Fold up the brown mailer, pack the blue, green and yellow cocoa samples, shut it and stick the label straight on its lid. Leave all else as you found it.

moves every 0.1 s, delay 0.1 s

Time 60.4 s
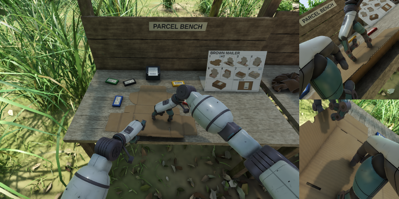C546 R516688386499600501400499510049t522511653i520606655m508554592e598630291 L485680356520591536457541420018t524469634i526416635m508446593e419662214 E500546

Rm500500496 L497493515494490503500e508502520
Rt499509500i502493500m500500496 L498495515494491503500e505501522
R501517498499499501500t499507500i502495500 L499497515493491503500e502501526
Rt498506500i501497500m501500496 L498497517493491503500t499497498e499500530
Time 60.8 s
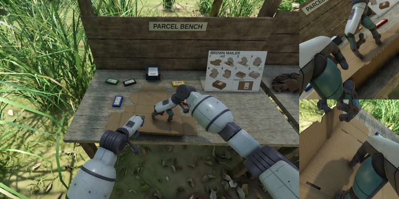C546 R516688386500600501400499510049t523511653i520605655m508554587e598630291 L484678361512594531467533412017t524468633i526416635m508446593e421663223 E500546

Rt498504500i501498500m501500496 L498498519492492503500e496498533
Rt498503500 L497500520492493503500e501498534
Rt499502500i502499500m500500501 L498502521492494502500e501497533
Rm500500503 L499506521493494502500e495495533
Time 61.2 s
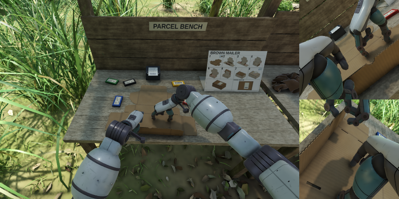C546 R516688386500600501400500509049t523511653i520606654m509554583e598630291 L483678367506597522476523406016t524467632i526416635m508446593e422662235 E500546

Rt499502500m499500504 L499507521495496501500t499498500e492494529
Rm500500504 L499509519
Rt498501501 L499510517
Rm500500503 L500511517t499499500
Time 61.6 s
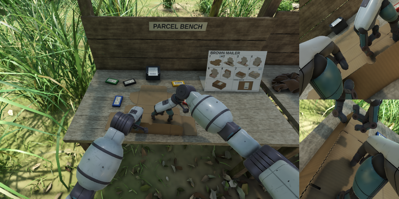C546 R516688386500600501400500510049t523511653i520606654m509554587e598630291 L482680374504598517480517403015t524467632i526416635m508446593e420661244 E500546

L500508514t499499501
Rt499501500 Lt499500501
Ri501500501m500500501 L500499496
L500495484501501500500
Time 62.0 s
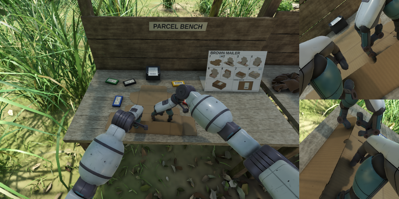C546 R516688386500600501400500509049t523510653i521606654m509554590e598630291 L482682377503598517480517404016t524467633i526416635m508446593e421660246 E500546

Rm500500501 L498495474501502500500
L496499469500505500500
L491505468498509501500t501500500
L487512468496513501500
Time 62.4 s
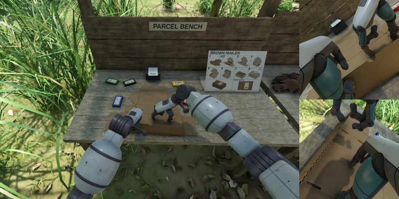C546 R516688386499600501400499509049t523511653i520606655m509554591e598630291 L481679368504598518478519404016t523467633i526416635m508446593e417661239 E500546

L479514474494513501500
L471512483494511502500t500501500
L465510492493509502500
L464509497493508502500
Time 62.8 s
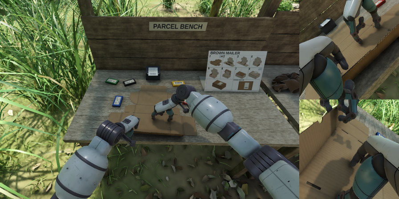C546 R516688386499600501400499509049t523511653i521606655m509554591e598630291 L472683357503599511461512409016t524467633i526416635m508446593e397655234 E500546

L470504507495505501500
L480498518497503501500
L490494526
L496493529
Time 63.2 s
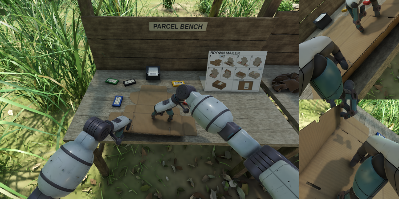C546 R516688386499600501400499509049t523510653i520605655m509554591e598630291 L461684360502600506455506411017t524468633i526416635m508446593e389650240 E500546

L502494529
L507494530
L513496527t500499500
L518497524
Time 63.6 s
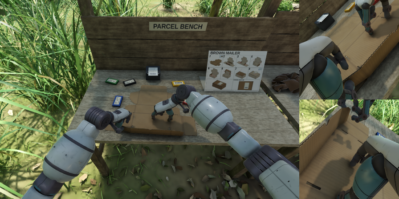C546 R516688386499600501400499509049t523510653i521605655m509554591e598630291 L462681371502600505455505411018t524469634i526416635m508446593e393650251 E500546

L523498518
L526498514500501500500
L528498506500503500500t501498499
L528499500500504500500
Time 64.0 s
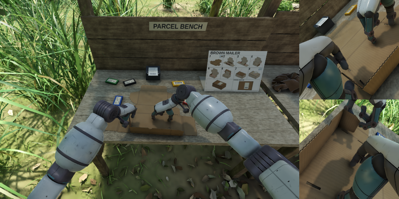C546 R516688386499600501400499509049t523510653i521606655m509554591e598630291 L471680377502600505454506412017t523469634i526416635m508446593e400651258 E500546

L521501497499503500500
L510501499
hold
hold
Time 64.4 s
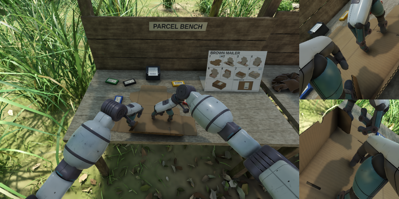C546 R516688386499600501400499509049t523511653i521606655m509554591e598630291 L478679376502600505451505413016t524467633i526416635m508446593e402651259 E500546

hold
L501502502500500500500t501499500
L501503503
L501504504
Lt501500500
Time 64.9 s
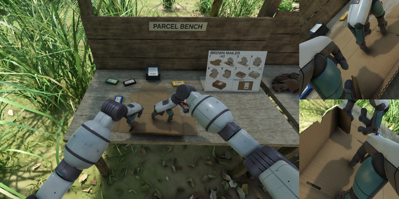C546 R516688386499600501400499509049t523511653i521606655m509554591e598630291 L478679376502600505451505413016t524467633i526416635m508446593e402651259 E500546

L500502502
hold
Lt501501500
hold
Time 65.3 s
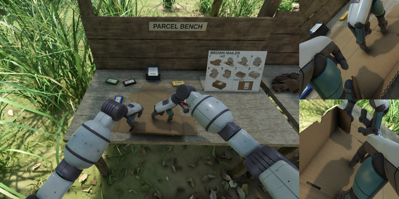C546 R516688386499600501400499509049t523511653i521606655m509554591e598630291 L478679376502600505451505413016t524467633i526416635m508446593e402651259 E500546

L502502501
L508502495500501500500
L516502488500503500500
L520503482500506500500
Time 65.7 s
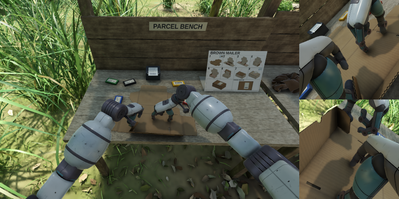C546 R516688386499600501400499509049t523510653i521606655m509554591e598630291 L479680375502600505450505413017t525468633i526416635m508446593e403652259 E500546

L520504480500508500500
L515506482499509500500t500500501
L511507485499510500500
L507506489499509500500
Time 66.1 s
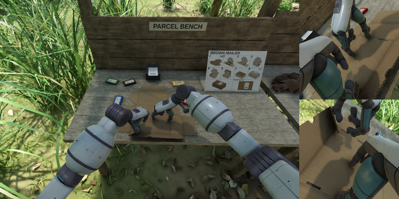C546 R516688386499600501400499509049t523511653i521606655m509554591e598630291 L487681367503600505440505420017t525468633i526416635m508446593e401652256 E500546

L505506491500507500500
L503504495500504500500t500500499
L500502500
L495498509499496499500
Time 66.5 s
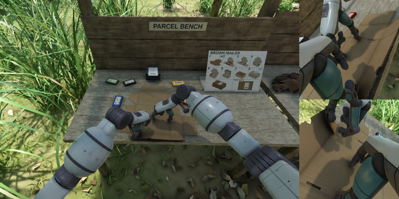C546 R516688386499600501400499509049t523511653i521606655m509554591e598630291 L488682363503600505433505426016t524467633i526416635m508446593e399651256 E500546

L488495518499491499500
L484492523499488500500
L483489523500488500500
L483481518500492500500
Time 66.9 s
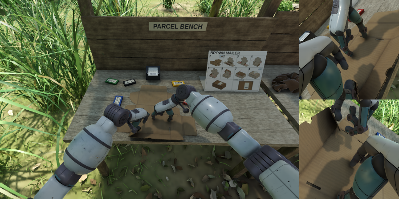C546 R516688386499600501400499509049t523511653i521606655m509554591e598630291 L484679369503600504443505418016t524468633i526416635m508446593e401652258 E500546

L482473514
L479469514500502500500
L478473517500506500500
L479490524501515499500
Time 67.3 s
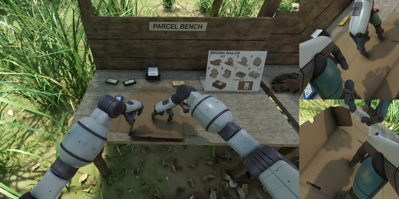C546 R516688386499600501400499509049t523511653i521606655m509554591e598630291 L476668375503600505445506417016t524468633i526416635m508446593e396647263 E500546

L481507532501523498500e481479527
L482519537501528497500e486478531
L482521539501529496500e494478535
L482521539501529496500e501478538
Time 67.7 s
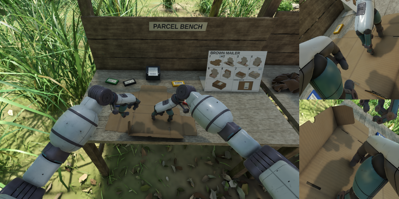C546 R516688386499600501400499509049t523511653i521606655m509554591e598630291 L470669385506600505425508434016t524468633i526416635m508446593e391641272 E500546

L482521538502529496500e510479542
L483521538502529496500
L483521538502528497500
L486522534501526498500
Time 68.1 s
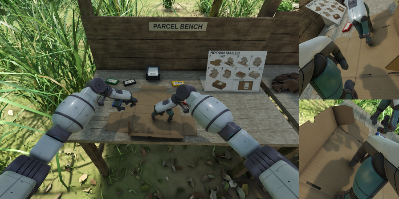C546 R516688386499600501400499509049t523511653i521606655m509554591e598630291 L462678401514599503405515474016t524468633i526416635m508446593e397629294 E500546

L488525528501522498500
L492527518501514499500
L496527508
L498520502
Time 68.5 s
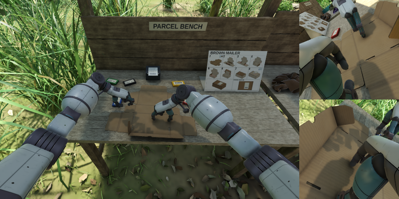C546 R516688386499600501400499509049t523511653i521606655m509554591e598630291 L457687410518598500402518500016t524468633i526416635m508446593e408621307 E500546

hold
hold
hold
hold
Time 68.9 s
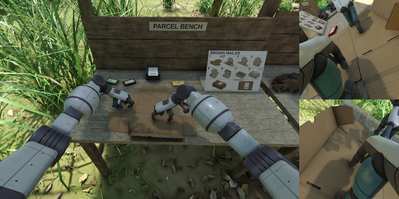C546 R516688386499600501400499509049t523511653i521606655m509554591e598630291 L457690410517598501402517500016t524468633i526416635m508446593e408621307 E500546

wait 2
L500504502
L500507502
L501509501
L501509501
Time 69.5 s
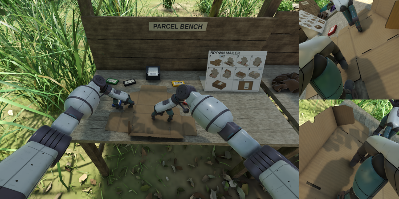C546 R516688386499600501400499509049t523511653i521606655m509554591e598630291 L457691411517598501402517500016t524468633i526416635m508446593e409621308 E500546

L500508501
L499508502
L500508502
L500508502
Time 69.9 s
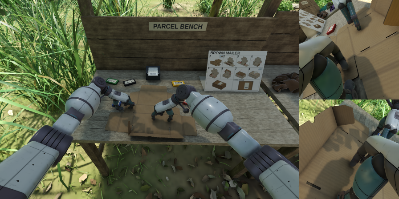C546 R516688386499600501400499509049t523511653i521606655m509554591e598630291 L457694411517598501402517500016t524468633i526416635m508446593e410622308 E500546

L500502502
Lt499501501
hold
hold
L500502501
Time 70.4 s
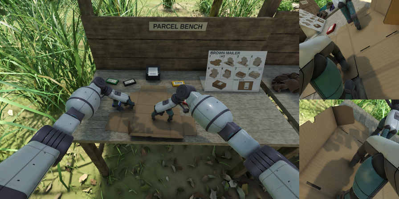C546 R516688386499600501400499509049t523511653i521606655m509554591e598630291 L457694411517599501401517500017t524468633i526416635m508446593e410622308 E500546

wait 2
L502502502
L504502501
L505502501
L505503501
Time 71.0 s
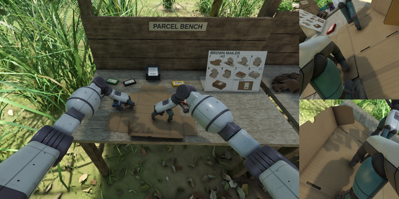C546 R516688386499600501400499509049t523511653i521606655m509554591e598630291 L458693410517599501401517500017t524468633i526416635m508446593e410622308 E500546

L506503502t501500500
L506503502
L506503501
L500502501t500499500
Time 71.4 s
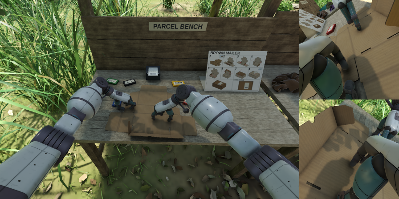C546 R516688386499600501400499509049t523510653i521605655m509554591e598630291 L460693411517599501401517500017t524469633i526416635m508446593e411622308 E500546

hold
hold
hold
hold
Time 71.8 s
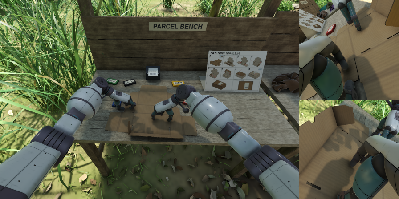C546 R516688386499600501400499509049t523510653i521606655m509554591e598630291 L459693410517599501401517500017t524468633i526416635m508446593e411622308 E500546

Lt501499500
L501503502
L503503501499502500500t501498500
L505502501499503500500t500498500
L505501501
L505499501t500497499
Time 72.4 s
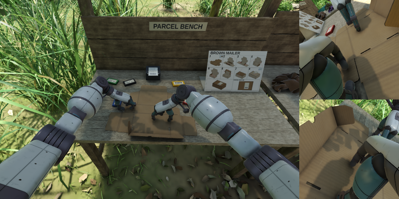C546 R516688386499600501400499509049t523510653i521605655m509554591e598630291 L460693410517599500401517502018t524470634i526416635m508446593e412621309 E500546

L505494501
L506489501t500495498
L507486501t500495497
L509486501t500494497
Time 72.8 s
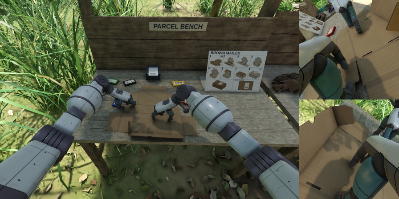C546 R517688386499600501400499509049t523510653i521605655m509554591e598630291 L461689410517599500401517502019t524470635i526416635m508446593e410621308 E500546

L512485501
L515485501t500493497
L517487500
L519489500
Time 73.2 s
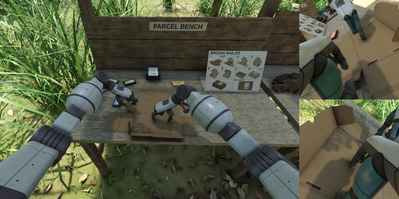C546 R516688386499600501400499509049t523510653i521605655m509554591e598630291 L465681410517599500401517502017t524468632i526416635m508446593e409622308 E500546

L519492501t500495499
L519496504
L519505512500500498500t501498501
L521512517t500500502
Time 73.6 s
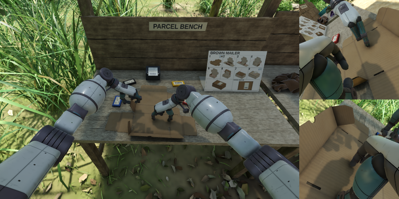C546 R516688387499600501400499509049t523511653i520606655m509554591e598630292 L472678411518598500402518502011t525462629i526416635m508446593e412621309 E500546

L525515513502499498500t500503504
L529517505504499499500t498506506
L529516501506499500500t499507505
L528509501507499500500t499505503
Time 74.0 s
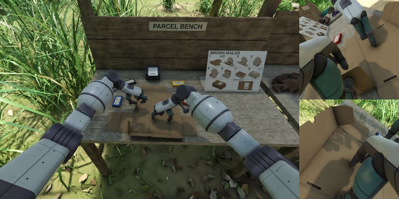C546 R516688386499600500400499509049t523511653i521606655m509554591e598630291 L482682413519598505402519502015t524466633i526416635m508446593e418623309 E500546

L525515499506499500500t499504502
L521520499505500499500
L515519501
L510517502t500500499
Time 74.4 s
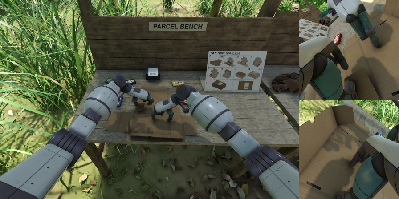C546 R516688386499600501400499509049t523511653i521606655m509554591e598630291 L491688413519597512402519503019t524470635i526416635m508446593e422627307 E500546

L507514501t500499499
L504511501
Lt500498499
R501514498 L499503501499500500500
